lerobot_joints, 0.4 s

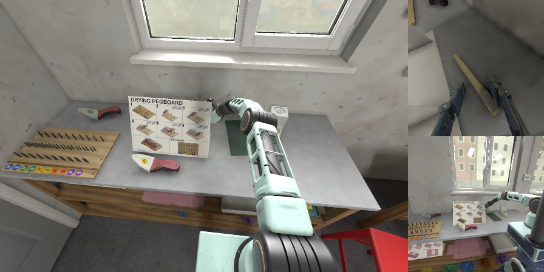R joints 0 87 15 38 39 49 80, 752 252 24, 19 68 -71, 96 -26 1, 52. Torso joints 407. Base. Head 6 49. Camera -2 143 761, 66 7 -75, 10 -99 0
{"j1.pos": -0.4, "j2.pos": 87.1, "j3.pos": 15.0, "j4.pos": 37.7, "j5.pos": 38.8, "j6.pos": 48.8, "j7.pos": 80.0, "grip.pos": 37, "t1.pos": 407.3, "forward.pos": 0.0, "left.pos": 0.0, "turn_left.pos": 0.0, "pan.pos": 5.8, "tilt.pos": 48.8}

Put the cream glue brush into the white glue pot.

{"j1.pos": -0.4, "j2.pos": 87.1, "j3.pos": 15.0, "j4.pos": 37.7, "j5.pos": 38.8, "j6.pos": 48.8, "j7.pos": 80.0, "grip.pos": 9, "t1.pos": 407.2, "forward.pos": 0.0, "left.pos": 0.0, "turn_left.pos": 0.0, "pan.pos": 5.6, "tilt.pos": 48.7}
